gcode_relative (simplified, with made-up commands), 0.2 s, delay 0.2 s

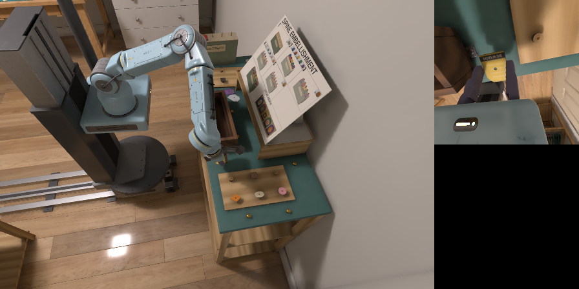R 504 -383 857, 34 1 -94, 4 -100 0, 41. Base. Camera 413 -837 1670, 8 55 -83, 99 -9 4

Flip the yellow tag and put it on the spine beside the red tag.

G91 G1 X0.2 Y10.8 Z44.9 A0.0 B0.0 C-3.9 S35.2
